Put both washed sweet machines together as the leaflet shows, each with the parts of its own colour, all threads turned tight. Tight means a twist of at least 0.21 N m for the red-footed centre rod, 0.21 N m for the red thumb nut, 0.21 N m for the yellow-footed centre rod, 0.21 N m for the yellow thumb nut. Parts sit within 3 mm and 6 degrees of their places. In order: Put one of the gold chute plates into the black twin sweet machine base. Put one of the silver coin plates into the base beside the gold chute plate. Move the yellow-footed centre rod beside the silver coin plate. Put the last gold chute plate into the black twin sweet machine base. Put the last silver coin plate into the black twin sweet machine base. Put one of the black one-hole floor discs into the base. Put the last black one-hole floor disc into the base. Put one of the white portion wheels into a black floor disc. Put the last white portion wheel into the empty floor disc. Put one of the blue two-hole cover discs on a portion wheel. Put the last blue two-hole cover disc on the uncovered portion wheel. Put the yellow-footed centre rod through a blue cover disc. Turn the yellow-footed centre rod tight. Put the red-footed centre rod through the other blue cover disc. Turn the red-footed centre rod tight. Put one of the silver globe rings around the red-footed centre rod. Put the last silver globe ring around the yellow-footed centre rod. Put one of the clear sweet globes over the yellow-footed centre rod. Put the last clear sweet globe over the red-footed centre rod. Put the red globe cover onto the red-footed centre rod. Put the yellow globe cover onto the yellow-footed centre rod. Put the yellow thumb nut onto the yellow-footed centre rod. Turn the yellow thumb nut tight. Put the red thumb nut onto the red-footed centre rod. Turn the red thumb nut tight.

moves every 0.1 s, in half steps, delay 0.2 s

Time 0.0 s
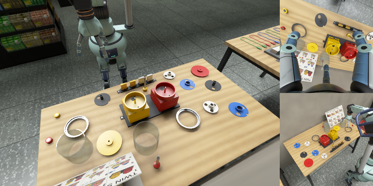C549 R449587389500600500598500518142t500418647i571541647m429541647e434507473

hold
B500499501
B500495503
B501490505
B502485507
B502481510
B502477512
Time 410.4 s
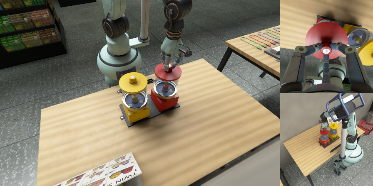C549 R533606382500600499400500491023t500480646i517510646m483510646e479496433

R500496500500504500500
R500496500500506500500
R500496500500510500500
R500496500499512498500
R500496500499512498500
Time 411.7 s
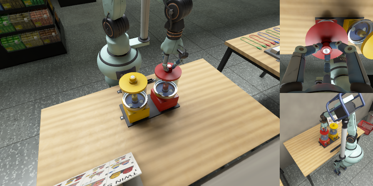C549 R533606383500600499401500513024t500480646i519507646m486512645e479496433

R499496498500510500500i463486473m526473475
hold
hold
Rt500523488i469489481m523479481
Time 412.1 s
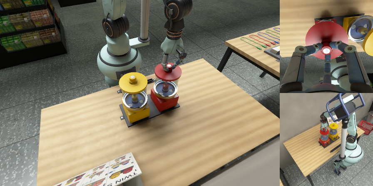C549 R533606383500600499402500521024t500480646i520507646m486513645e479496433

Rt500508497i489496496m508492496
Rt500499500i501500500m499501500
Rt500497500i502501500m497501500
Rt500495500i504502500m496502500
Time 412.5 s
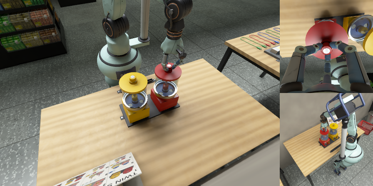C549 R533606383500600499402500521024t500480646i520507646m486513645e479496433

Rt500490500i507507500m490503500
R500500500i506507500m488502500
Rt500495500i503505500m491501500
Rm496500500
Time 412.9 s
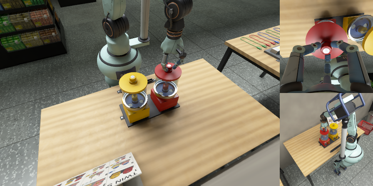C549 R533605382500600499402500522036t500473647i524510646m481516646e479496433

Ri500501500
hold
Ri500501500
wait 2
R500488500
R500474500
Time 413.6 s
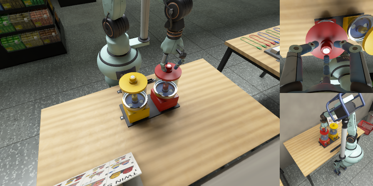C549 R533605382500600499402500522048t500468647i527516647m472517646e479496433

R497456503
R488442510
R469426523
R450416537502500499500t500494500i506503500m495503500
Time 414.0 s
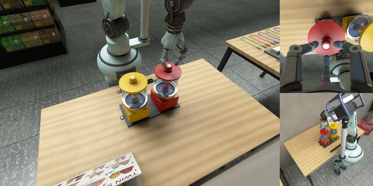C549 R532598383500600499402500522048t500468647i527516647m472516646e477495435

R431420549t500493500i506504500m494503500
R417432559t500495500i505503500
R411442565t500490500i509505500m491505500
R409452566t500495500i505503500m495503500
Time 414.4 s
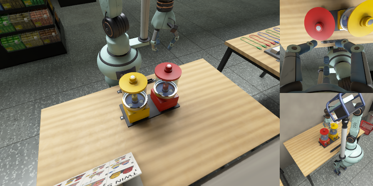C549 R522583390501600499402501522056t500464647i531518647m469518646e464492448

R418468561t500487500i512507500m488507500
R431484551
R457504531t500492500
R479516514
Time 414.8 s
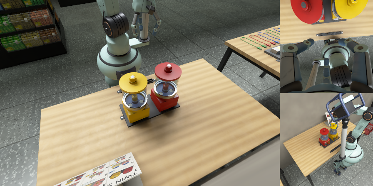C549 R502572405501600499402501522079t500452647i541524647m459524646e447494469

R495514504
R498506501500500500500
hold
hold
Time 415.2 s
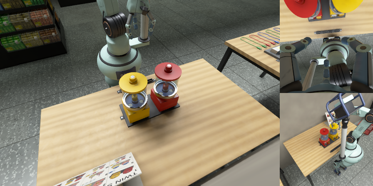C549 R497574408500600499402501522090t500447647i546526647m454527646e443496475

hold
hold
hold
hold
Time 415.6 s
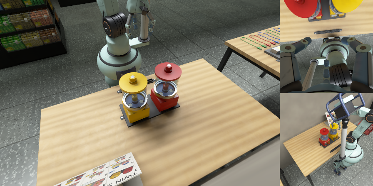C549 R497574408501600499402501522090t500447647i546526647m454527646e443496475

hold
hold
hold
hold
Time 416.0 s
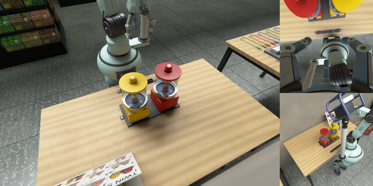C549 R497574408501600499402501522090t500447647i546526647m454527646e443496475

hold
hold
hold
hold
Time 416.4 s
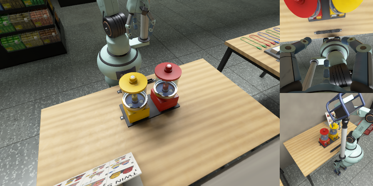C549 R497574408501600499402501522090t500447647i546526647m454527646e443496475

done
